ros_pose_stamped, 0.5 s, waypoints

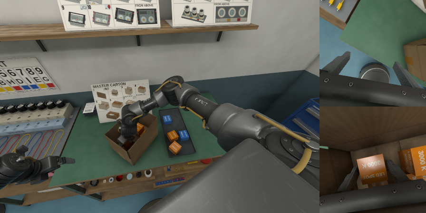R 548 -34 76, 31 16 -94, 47 -89 0, 72. L 485 269 202, 31 -10 -94, -3 -99 10, 110. Base. Head -29 45. Camera 121 -39 755, 61 -34 -71, -49 -87 0
right_pose: {position: {x: 0.5484, y: -0.0338, z: 0.0759}, orientation: {x: -0.956, y: -0.236, z: -0.171, w: 0.043}}
right_gripper: {position: 0.0724}
left_pose: {position: {x: 0.4853, y: 0.2691, z: 0.2017}, orientation: {x: 0.986, y: -0.007, z: 0.158, w: 0.052}}
left_gripper: {position: 0.1100}
base: {forward: 0.0000, left: 0.0000, turn_left: 0.000}
head: {pan: -0.510, tilt: 0.790}

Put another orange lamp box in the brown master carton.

right_pose: {position: {x: 0.5431, y: -0.0406, z: 0.2252}, orientation: {x: -0.956, y: -0.235, z: -0.167, w: 0.044}}
left_pose: {position: {x: 0.4851, y: 0.2689, z: 0.2020}, orientation: {x: 0.986, y: -0.008, z: 0.157, w: 0.051}}
